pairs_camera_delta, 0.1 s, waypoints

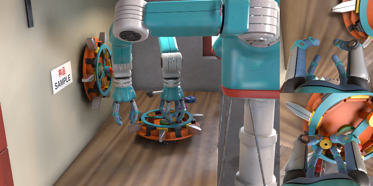R 123 93 1367, 5 96 29, 48 -27 84, 28, tips 0 -21 123, 21 0 123, 0 21 123, -21 0 123. L -51 94 1293, 5 95 30, 61 -26 74, 45, tips 0 29 123, 29 0 123, 0 -29 123, -29 0 123. Base. Camera 592, -5 -96 -29

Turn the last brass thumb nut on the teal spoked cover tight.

R: position x=-1 y=+0 z=-1 rotation rx=-0.8 ry=-13.6 rz=-4.1 grip=-6 thumb thumb_x=+0 thumb_y=+3 thumb_z=+0 index index_x=-2 index_y=+0 index_z=+0 middle middle_x=+0 middle_y=-2 middle_z=+0 ring ring_x=+2 ring_y=+0 ring_z=+0 | L: position x=+0 y=+0 z=+0 grip=+1 thumb thumb_x=+0 thumb_y=-1 thumb_z=+0 index index_x=+0 index_y=+0 index_z=+0 middle middle_x=+0 middle_y=+0 middle_z=+0 ring ring_x=+0 ring_y=+0 ring_z=+0 | base forward=+0 left=+0 turn_left=+0.0
